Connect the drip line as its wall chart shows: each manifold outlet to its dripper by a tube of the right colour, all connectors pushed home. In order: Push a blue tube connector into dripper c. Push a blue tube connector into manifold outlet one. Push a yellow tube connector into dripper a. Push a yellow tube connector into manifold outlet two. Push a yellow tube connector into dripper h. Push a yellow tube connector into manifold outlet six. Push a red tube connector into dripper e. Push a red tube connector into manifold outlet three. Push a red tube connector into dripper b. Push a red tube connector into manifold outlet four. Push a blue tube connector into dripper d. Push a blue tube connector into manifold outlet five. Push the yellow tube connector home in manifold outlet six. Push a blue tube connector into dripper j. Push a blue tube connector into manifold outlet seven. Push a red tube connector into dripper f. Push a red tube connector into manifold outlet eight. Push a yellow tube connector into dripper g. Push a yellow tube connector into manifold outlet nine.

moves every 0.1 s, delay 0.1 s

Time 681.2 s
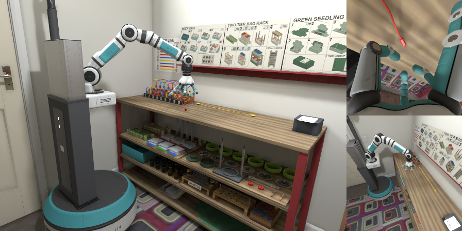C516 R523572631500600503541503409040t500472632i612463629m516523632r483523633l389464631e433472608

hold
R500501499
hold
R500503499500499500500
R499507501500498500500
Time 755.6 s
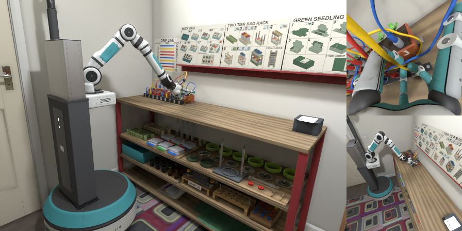C516 R518580691550554567467584457011t500486631i611464631m510509630r490509630l388464630e427470620

R500510499t500506497i494502505m494498498r506498498l506502505
R500510498t500500501i494502505m496502502r504503502l506502505
R500512498i494502505m497504502r503504502l506502505
R500513499t500500501i494502504l506502504
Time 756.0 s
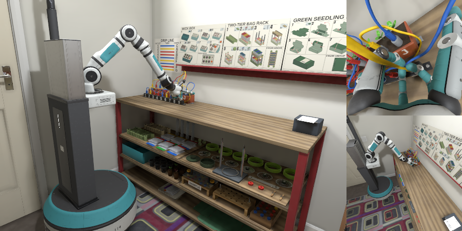C516 R518582691550554567467584457006t500489630i604466637m510505629r490505629l396466636e428471620

R500511499t500500501m497505502r503505502l506502504
Ri499501500r503506503l506503504
Rt500500501i499501500m498506503
Rl502502501
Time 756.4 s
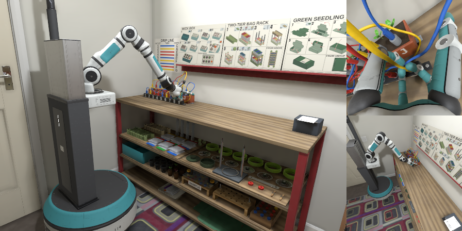C516 R518583691550554568467584457006t500488630i599468640m510504628r490504628l400467639e429471620

Rt500500501i501499499r502507504l499501500
Ri503499498l497500499
Ri505498497m498507504l497500498
Rt500500501i505499497l498500498
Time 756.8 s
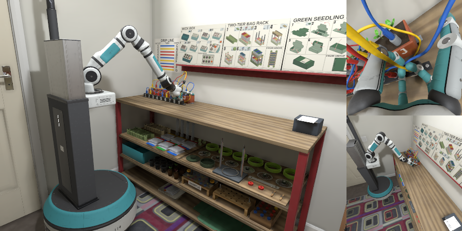C516 R518583691550554568467584457007t500488631i600467639m510504628r490504628l397465637e429471621

Rt500499501i504499498m499507504r501507504l498500499
R499506498t500494501i504499497m502510505r498510505l496500497
R499503498t500488501i506498495m505515504r495515505l493499495
R499500498t500486501m506513503r495516504
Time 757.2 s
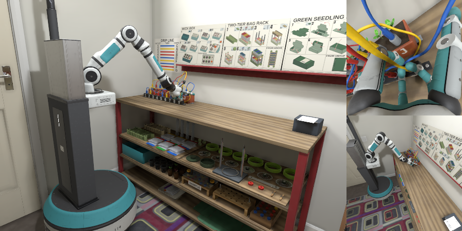C516 R518583691550554567467584457012t500484632i606466635m511505629r488506629l394464635e428471620

R500497499t500490500i508497493m507515503r495515502
R500495499m506514502r496511501l494500495
R500495499i503499496m504513503r498505501l497500497
R501496499i501500499m501510502r500501501
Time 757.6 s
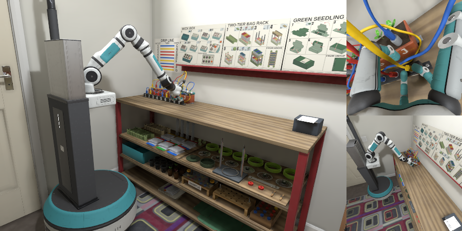C516 R517581691550555567467584456042t500472633i612463629m519522632r483524632l388464630e427470620

R501496498m499501500
R500496496m498497499
R497496494m498495499
R495496491
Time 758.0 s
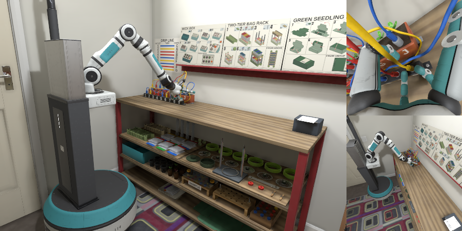C516 R517580690550555567467584457044t500471632i613463629m518526633r483524633l387464629e426468619

R492495487
R488492482
R483491477
R478488472
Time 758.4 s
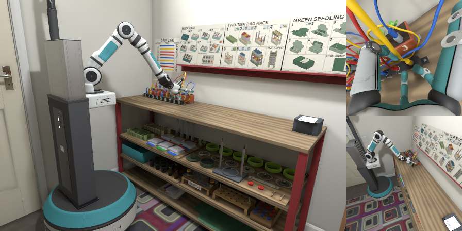C516 R512576684550554567467584457042t500471633i613464629m517523632r483524633l387464629e421464615

R475486468
R472485466
R470485466500499500500t500498500m501502500r499501499
R469485469500498500500t500494503m503504503r497504502
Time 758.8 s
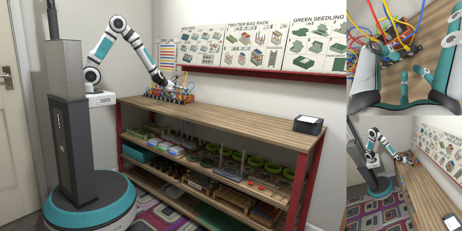C516 R502571673550554567467584457042t500471633i613464629m517523632r483524633l387464629e412457609

R468485473501497500500t500491507m505507507r495507506
R467484477501495500500t500492509m506509511r494507510
R466484481501494500500t500494507m505507508
R466485487502493499500t500497504r497503505
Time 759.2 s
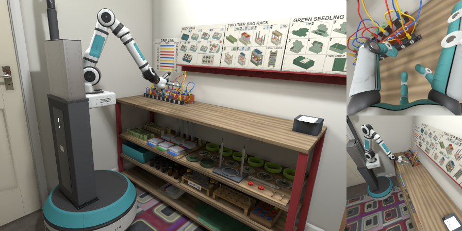C516 R487564662548553570470585456059t500463639i613464629m522530639r478530639l387464629e398451602

R468487493502493499500t500498502r499502502
R470488498502494500500
R475490500501495500500
R485495500501496500500t500499500
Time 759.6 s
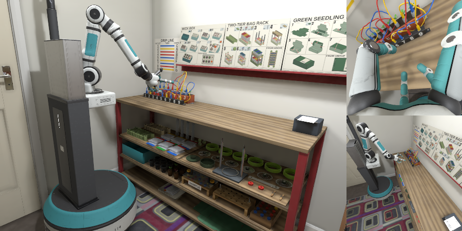C516 R471557659541551576475586456067t500459644i613464629m524534643r475534644l387464629e382447598

R495498500
R499500499
hold
hold
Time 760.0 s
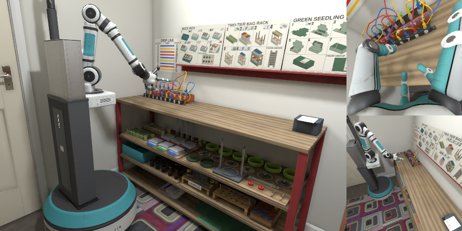C516 R468556660539550577476586456067t500458644i613464629m524534643r475534644l387464629e381447598

hold
hold
hold
hold
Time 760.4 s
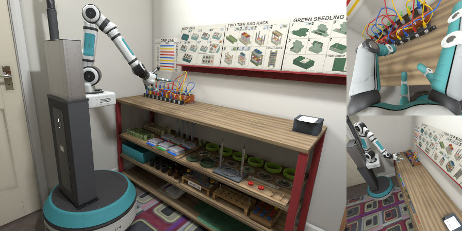C516 R468556660539550577476586456068t500458644i613464629m524534643r475534644l387464629e381447598

hold
hold
hold
hold
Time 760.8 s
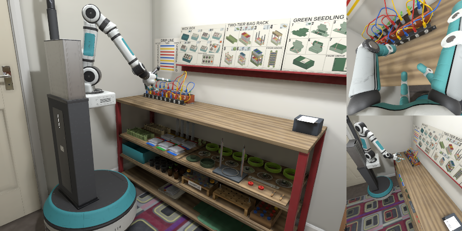C516 R468556660539550577476586456068t500458644i613464629m524534643r475534644l387464629e381447598

done
